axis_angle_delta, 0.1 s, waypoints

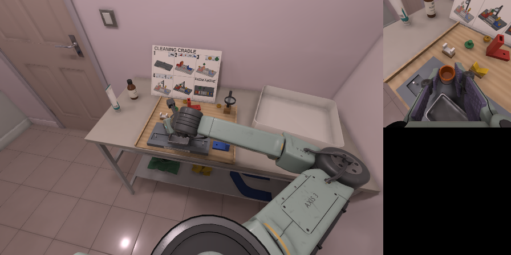R 675 236 65, 53 49 -69, 68 -73 0, 31. Camera 232 21 569, 65 18 -74, 26 -96 0

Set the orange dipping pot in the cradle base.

position: 0.0 0.0 -0.7; rotation: -0.19 0.98 0.00 0.5; gripper: 2.5
